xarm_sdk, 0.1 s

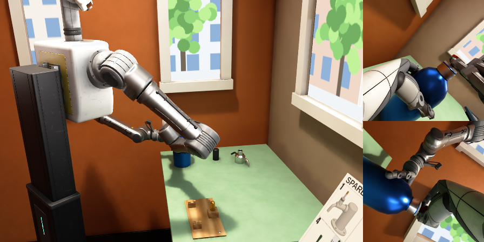R 582 -6 1001, 99 8 -8, -7 100 4, 8, tips 16 33 133, 17 67 135, 7 49 68, -11 46 60. L 590 -5 895, -8 -98 -17, -100 9 0, 89, tips 10 4 135, 25 -101 135, 7 -102 135, -11 -103 131. Base. Camera -555 -1196 1564, 66 68 -32, 71 -70 -3
right.set_servo_cartesian([581.6, -5.8, 1000.7, 151.2, 85.0, 155.6])
right.set_gripper_position(69)
right.move_thumb(15.8, 33.1, 133.3)
right.move_index(17.0, 66.7, 134.7)
right.move_middle(7.0, 48.6, 67.7)
right.move_ring(-10.7, 46.1, 60.4)
left.set_servo_cartesian([589.5, -4.5, 894.9, 179.2, -80.1, -94.1])
left.set_gripper_position(731)
left.move_thumb(9.6, 3.7, 134.6)
left.move_index(25.0, -101.2, 135.3)
left.move_middle(6.6, -102.1, 135.5)
left.move_ring(-10.9, -103.1, 131.2)
base.move(0.0, 0.0, 0.0)

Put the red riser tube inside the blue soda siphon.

right.set_servo_cartesian([581.6, -5.8, 1000.7, 151.3, 85.0, 155.6])
right.set_gripper_position(98)
right.move_thumb(15.3, 29.1, 133.3)
right.move_index(17.1, 71.2, 134.7)
right.move_middle(7.0, 48.6, 68.6)
right.move_ring(-10.7, 45.6, 61.4)
left.set_servo_cartesian([588.1, -4.0, 891.7, 178.8, -79.9, -93.7])
left.set_gripper_position(607)
left.move_thumb(12.6, -28.3, 136.6)
left.move_index(23.1, -76.6, 135.2)
left.move_middle(5.9, -89.6, 135.3)
left.move_ring(-10.9, -97.3, 132.2)
base.move(0.0, 0.2, 0.0)
